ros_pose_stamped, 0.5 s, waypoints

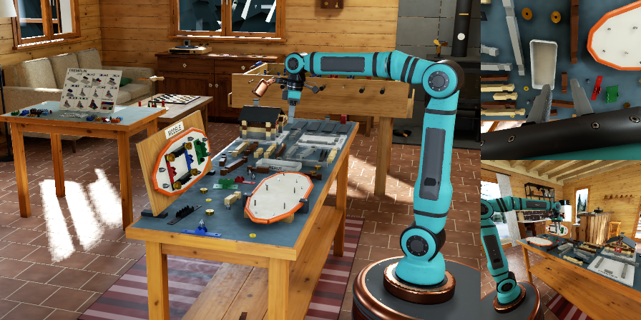R 500 -340 228, 10 -2 -99, 17 99 0, 30. Base. Camera 965 1904 735, -11 -95 -28, -99 12 0
pose: {position: {x: 0.5005, y: -0.3401, z: 0.2280}, orientation: {x: 0.084, y: 0.995, z: -0.005, w: 0.053}}
gripper: {position: 0.0302}
base: {forward: 0.0000, left: 0.0000, turn_left: 0.000}

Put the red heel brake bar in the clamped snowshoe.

pose: {position: {x: 0.6528, y: -0.2549, z: 0.1101}, orientation: {x: 0.188, y: 0.965, z: -0.034, w: 0.181}}
base: {forward: -0.0001, left: -0.0001, turn_left: 0.000}
